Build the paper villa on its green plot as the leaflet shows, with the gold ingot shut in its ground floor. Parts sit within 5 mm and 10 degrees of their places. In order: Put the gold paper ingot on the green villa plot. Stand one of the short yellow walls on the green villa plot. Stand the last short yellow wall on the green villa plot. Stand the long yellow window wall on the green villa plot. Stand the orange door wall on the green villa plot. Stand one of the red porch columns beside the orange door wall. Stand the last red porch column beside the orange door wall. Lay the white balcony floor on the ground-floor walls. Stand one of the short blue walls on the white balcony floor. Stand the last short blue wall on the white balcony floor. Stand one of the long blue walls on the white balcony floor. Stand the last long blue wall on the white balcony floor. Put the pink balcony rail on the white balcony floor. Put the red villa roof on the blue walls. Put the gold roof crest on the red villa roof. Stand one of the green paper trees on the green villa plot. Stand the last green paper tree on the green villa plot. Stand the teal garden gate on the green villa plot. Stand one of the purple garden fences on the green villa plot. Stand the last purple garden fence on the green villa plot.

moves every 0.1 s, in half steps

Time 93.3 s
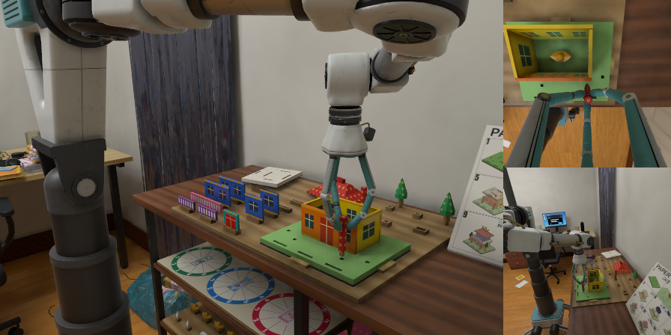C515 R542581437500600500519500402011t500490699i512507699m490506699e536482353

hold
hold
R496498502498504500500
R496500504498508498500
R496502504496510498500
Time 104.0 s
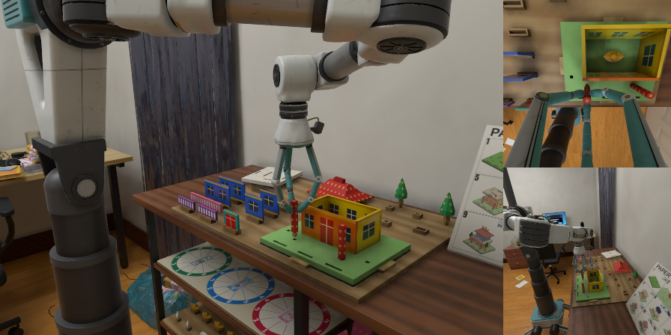C515 R521581462500600500518500402011t500488699i510506699m489506699e545485380

hold
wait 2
R498502500500498502500
R498506500
R500510500500498502500
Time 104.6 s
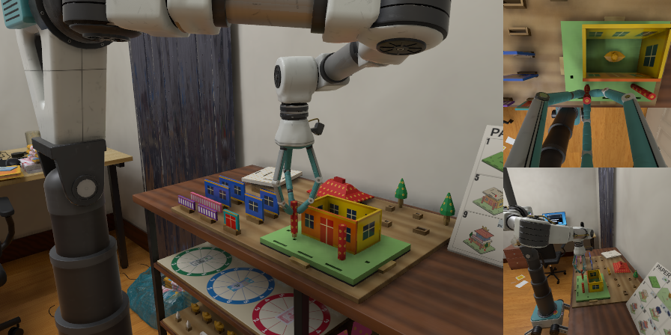C515 R521582462499600500519500402011t500488699i510506699m489506699e545485380

R498510500
R498510500
R496508500
R498506500
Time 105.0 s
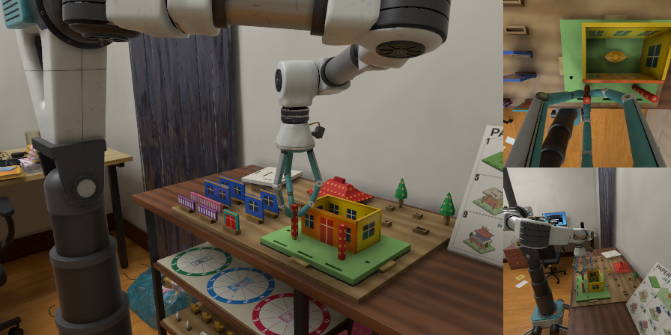C515 R521584462499600500519500402011t500488699i510506699m489506699e545486380

hold
hold
hold
R496502500
R496506500
